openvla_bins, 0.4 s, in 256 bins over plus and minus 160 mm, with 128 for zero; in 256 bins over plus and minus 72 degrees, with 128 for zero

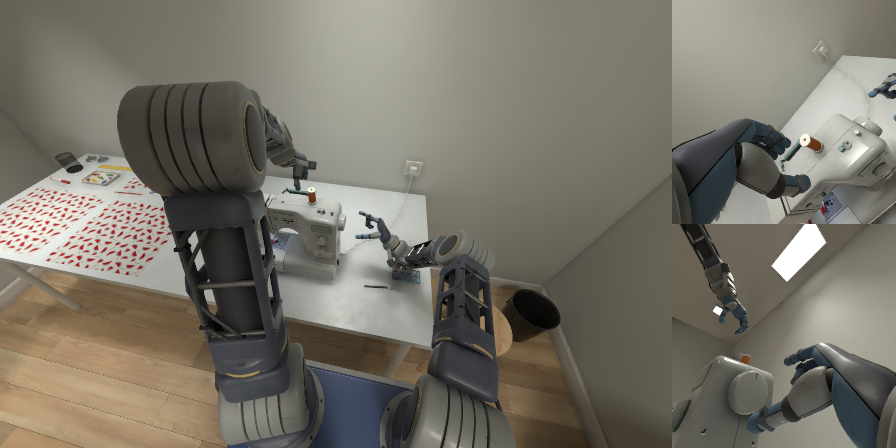R 86 4 897, -98 -15 15, 9 -94 -32, 53, tips 13 -5 105, 13 84 105, 5 36 62, -9 33 56. L -104 -128 746, 0 69 72, -20 71 -68, 42, tips 13 -12 105, 17 -66 106, 3 -67 105, -11 -67 102. Camera 881, 0 -69 -72

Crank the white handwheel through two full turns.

140 130 126 128 128 128 168 128 128 128 128 128 128 128 128 128 128 128 128 128 128 128 128 128 128 134 128 128 128 128 128 128 128 128 128 128 128 128
